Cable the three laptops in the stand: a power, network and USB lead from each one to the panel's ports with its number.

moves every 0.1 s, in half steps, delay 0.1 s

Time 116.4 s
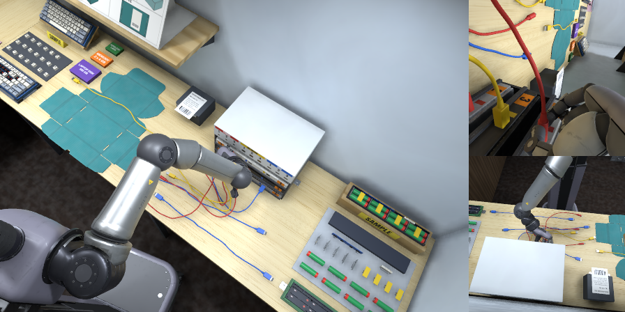C563 R511751379537571560414501551000t519531590i516548592m506538553r492536547e464667334

Rt501497500i499503500
R496502500t501496500i499504500
Rt498495500i500504499m500499504r500499504
Rt496496501i500503500m500498506
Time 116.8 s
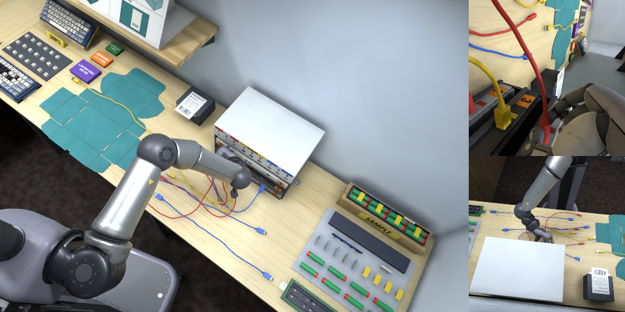C563 R510752379537571560414501551005t520527590i515552592m506538553r492536547e464667334

Rt496498501m500498506r500500506
Rt497500500m500500505r500499505
Rm499500504r500499504
R496492498t499500500r500499503
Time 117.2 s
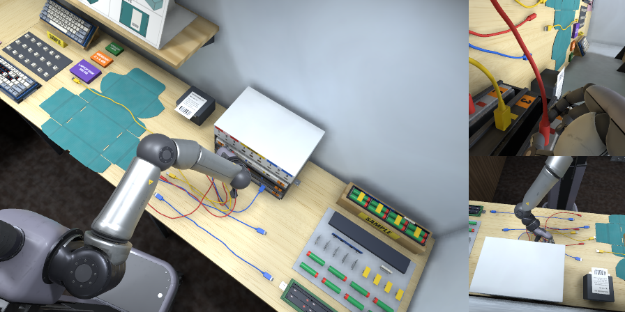C563 R510752378537571560414501551008t516525591i515554592m506536560r492534553e464667334

R496486495t499500500
R491476491
R489468487
R485460482
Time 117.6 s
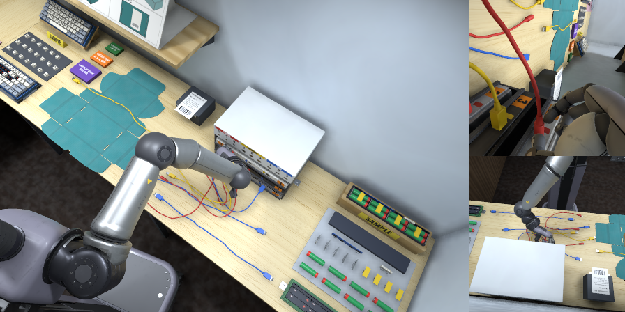C563 R510750378537571560414501551008t515524590i515554592m505536562r492534555e463665334

R481456476
R481456476
R482460479
R487474486
